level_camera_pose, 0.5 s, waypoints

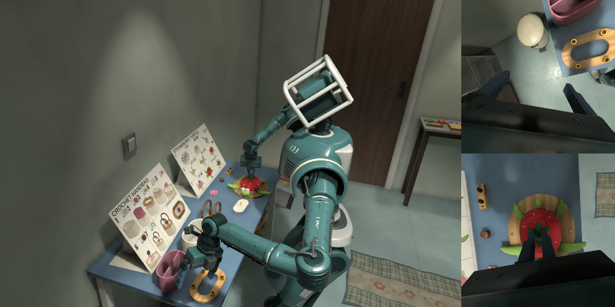R 129 900 1574, 8 93 37, 98 0 -21, 14. L -97 814 742, -29 95 -10, 76 30 58, 110. Base. Camera 1003, 1 45 90, 100 -2 0
R532725644508593537598500479014 L476703435471595490576530558110 B500500500

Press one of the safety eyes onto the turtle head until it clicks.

R532725644508593537598500480033 L476703436
